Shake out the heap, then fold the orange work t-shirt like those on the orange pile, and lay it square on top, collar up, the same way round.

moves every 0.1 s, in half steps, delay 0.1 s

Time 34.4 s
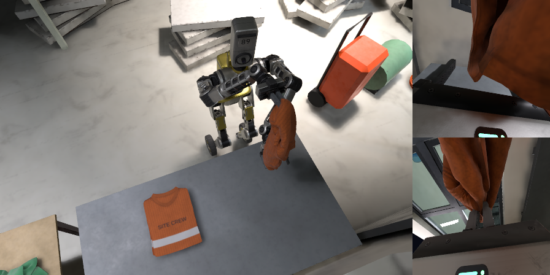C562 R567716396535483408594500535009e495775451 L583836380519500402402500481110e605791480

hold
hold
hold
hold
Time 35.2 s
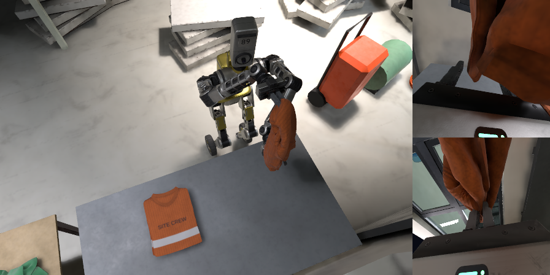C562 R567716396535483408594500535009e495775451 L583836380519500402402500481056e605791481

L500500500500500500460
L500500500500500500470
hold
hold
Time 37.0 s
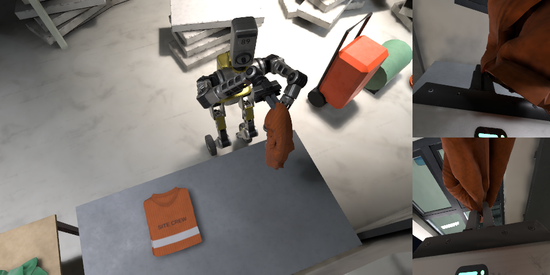C562 R560721392535489407594500535009e487778448 L593832385520510403402500480003e620785489

R439548471515500506500 L572448539527496507500e585480568
R443554473517500506500 L566442538528496505500e563476568
R447560474519500506500 L556434537528496505500e543472563
R454566481519502508500 L542424535518496504500e524468557
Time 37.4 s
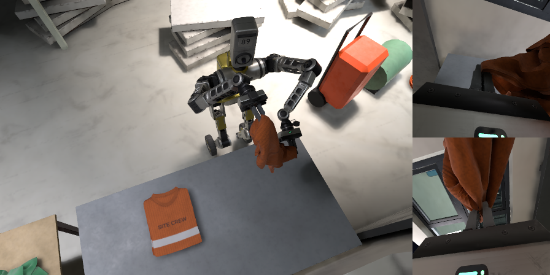C562 R547732386535503406594500535009e476783445 L608819394522531407403500477003e634779504

R461574485521502508500 L531414530
R467578488523500509500 L523406525496498498500
R469580488525500509500 L520404522488498497500
R473582491523500509500 L518402520486498496500
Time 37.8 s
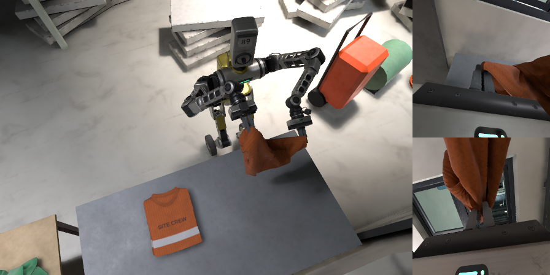C562 R539746383534518408594500535009e470788444 L614803399523535409403500475003e636774512

R477582493523500509500 L516400520486498496500
R478582495523500509500e481532492 L512400519486498496500e496478534
R482584496521500508500 L510400519486500496500e493478529
R484584496519500508500 L506400517486500496500e491480525
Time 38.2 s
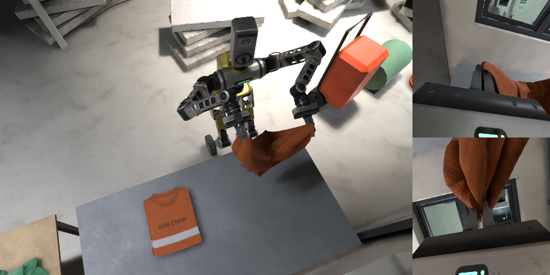C562 R533767381533538413594500535009e464796442 L617778405525523406403500474003e636769521

R486584498519500506500 L504400515486498496500e488482519
R490584499519500506500 L500398514486498496500e484484514
R494580499519500508500 L500402514486500496500e483484510
R496566502515500506500 L501420512490500497500
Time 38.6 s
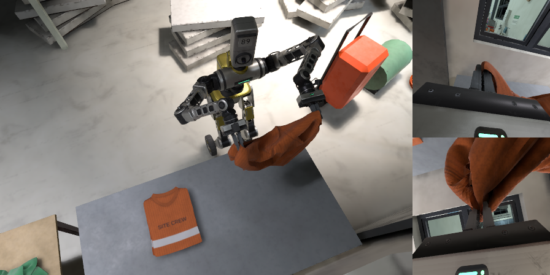C562 R530786380530551420594500535009e460803441 L618756408526513404403500474003e633765525

R498548502512500503500 L499442508492500497500
R498524500 L500470504
hold
hold
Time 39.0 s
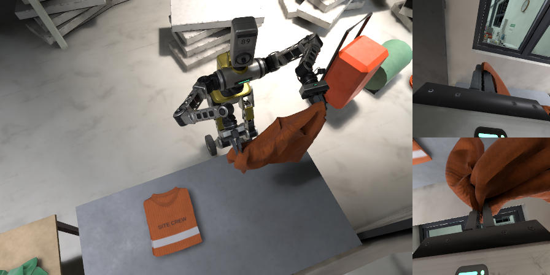C562 R530794381529558423594500535009e459805441 L618746409526508404403500474003e631764525

hold
hold
hold
hold
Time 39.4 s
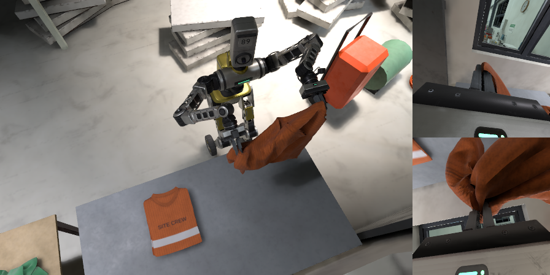C562 R530794381529558423594500535009e459805441 L618746409526508404403500474003e631764525

hold
hold
hold
hold
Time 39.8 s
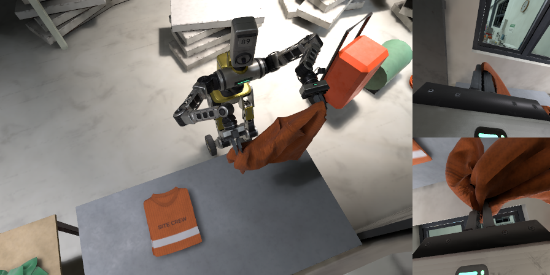C562 R530794381529557423594500535009e459805441 L618746409526508404403500474003e631764525

hold
hold
hold
hold
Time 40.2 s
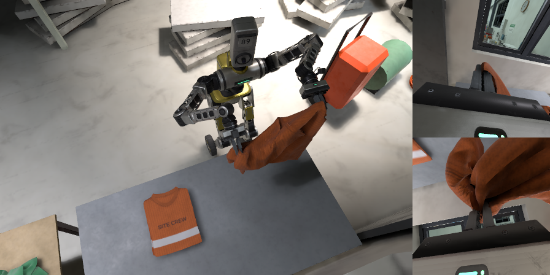C562 R530794381529557423594500535009e459805441 L618746409526508404403500474003e631764525

hold
hold
hold
hold
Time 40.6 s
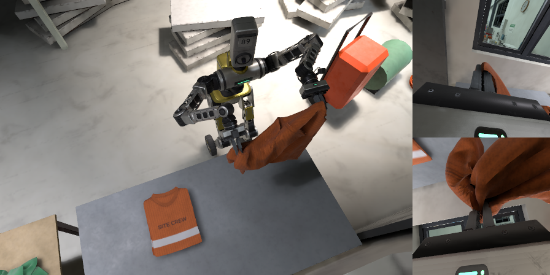C562 R530794381529557423594500535009e459805441 L618746409526508404403500474003e631764525

hold
hold
hold
R500500500500500500540
R500500500500500500540
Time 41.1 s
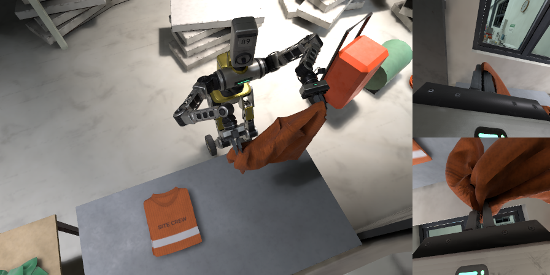C562 R530794381529557423594500535027e459805441 L618746409526508404403500474003e631764525

R500500500500500502540
R500500500500500502528
hold
hold
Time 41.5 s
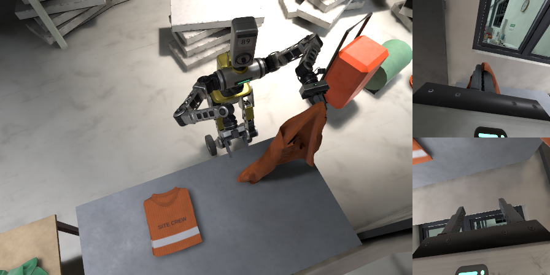C562 R530794381528558423594501535077e459805441 L618746409526508404403500474003e631764525

hold
hold
hold
hold
